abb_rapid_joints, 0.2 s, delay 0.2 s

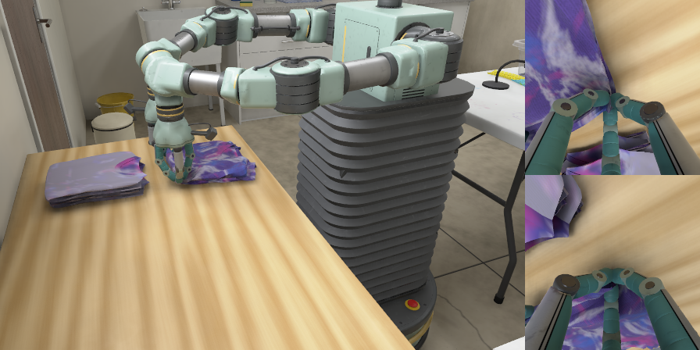R joints 95 10 -106 57 -107 96 -14, 624 -73 28, 0 0 -100, -87 -50 0, 1, tips 0 -7 146, 4 3 147, -12 5 146. L joints 88 10 -89 56 -127 108 102, 624 74 27, 0 1 -100, -1 100 1, 3, tips 0 4 147, 10 -6 147, -8 -8 147. Torso joints 264. Base. Camera 746 950 509, -31 -82 -49, -93 36 0
T_ROB_R: MoveAbsJ [94.6,9.5,-105.9,56.6,-106.7,95.6,-13.5], vmax, fine, tool0;
T_ROB_R: g_MoveTo 0.7;
T_ROB_R: Set_thumb [0.0,-6.8,145.6];
T_ROB_R: Set_index [3.8,3.0,147.3];
T_ROB_R: Set_middle [-12.4,5.2,146.2];
T_ROB_L: MoveAbsJ [87.6,10.2,-89.4,56.2,-127.0,108.1,101.8], vmax, fine, tool0;
T_ROB_L: g_MoveTo 2.7;
T_ROB_L: Set_thumb [0.0,4.4,147.3];
T_ROB_L: Set_index [10.5,-6.4,147.0];
T_ROB_L: Set_middle [-8.1,-7.9,146.8];
Set_torso [263.9];
Set_base [0.0,0.0,0.0];

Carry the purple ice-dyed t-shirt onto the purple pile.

T_ROB_R: MoveAbsJ [94.1,7.4,-106.2,50.9,-106.1,96.1,-17.2], vmax, fine, tool0;
T_ROB_R: g_MoveTo 21.1;
T_ROB_R: Set_thumb [0.0,13.5,132.8];
T_ROB_R: Set_index [-23.0,-13.7,123.1];
T_ROB_R: Set_middle [13.7,-7.8,127.6];
T_ROB_L: MoveAbsJ [87.9,8.1,-89.8,50.6,-126.5,107.6,98.6], vmax, fine, tool0;
T_ROB_L: g_MoveTo 24.3;
T_ROB_L: Set_thumb [0.0,-18.5,131.9];
T_ROB_L: Set_index [-17.7,10.5,125.3];
T_ROB_L: Set_middle [18.6,10.4,125.4];
Set_base [0.0,-0.1,0.0];
